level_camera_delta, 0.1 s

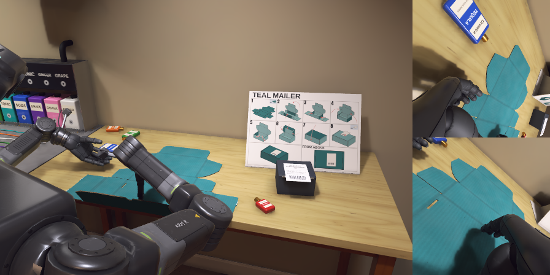R -196 572 885, 1 100 2, 29 -2 96, 96, tips 15 -12 123, 21 101 126, 4 106 125, -13 107 121, -28 104 102. L -389 511 1076, 95 2 -32, -16 -84 -52, 83, tips 15 2 125, 21 -96 125, 4 -96 125, -12 -97 121, -28 -97 106. Base. Camera 608, -1 40 92, 100 2 0

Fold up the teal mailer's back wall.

R501518500500500500500t500500501i500504499m500500500r500500500l501499500 L502500500500499500501t500500500i500500500m500500500r500500500l500500500 B500500500
